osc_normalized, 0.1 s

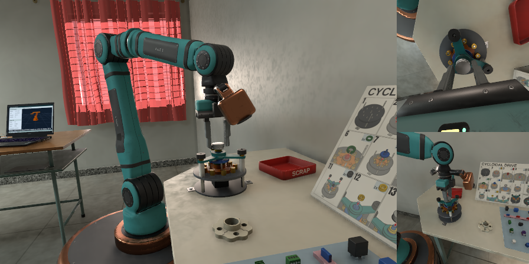R 409 -231 131, 0 0 -100, 95 32 0, 40. Camera 491 -923 282, -19 97 -17, 98 18 -6

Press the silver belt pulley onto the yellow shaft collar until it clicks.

[0.000, 0.000, 0.106, 0.000, 0.000, 0.000, -0.28]
